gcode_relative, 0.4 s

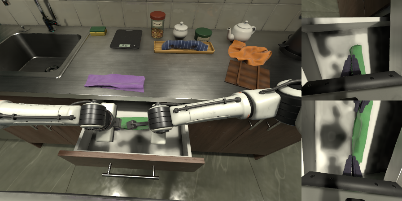R 418 -10 797, 36 1 -93, 93 0 36, 3. L 416 167 796, 36 1 -93, 93 0 36, 5. Base. Head 3 52. Camera 145 4 1344, 61 3 -79, 5 -100 0

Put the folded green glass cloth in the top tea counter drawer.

T1 G91 G1 X-0.5 Y0.1 Z-0.1 A0.0 B0.0 C0.0 S24.4
T2 G91 G1 X-0.3 Y0.1 Z-0.1 A0.0 B0.0 C0.0 S23.8
